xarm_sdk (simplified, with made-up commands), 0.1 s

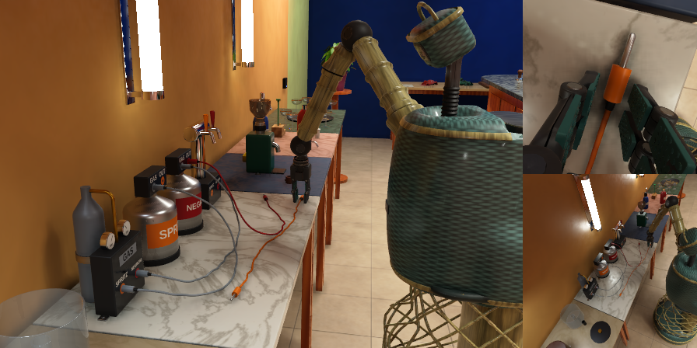R 476 -620 21, -2 -10 -100, -98 17 0, 33. Base. Camera 399 1463 722, 11 -95 -28, -99 -12 0
arm.set_servo_cartesian([475.8, -620.4, 20.6, 180.0, -5.6, -99.9])
arm.set_gripper_position(250)
base.move(0.0, 0.0, 0.0)

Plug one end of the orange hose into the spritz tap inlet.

arm.set_servo_cartesian([475.8, -620.7, 15.4, 180.4, -6.0, -99.9])
arm.set_gripper_position(174)
base.move(0.2, 0.0, 0.0)
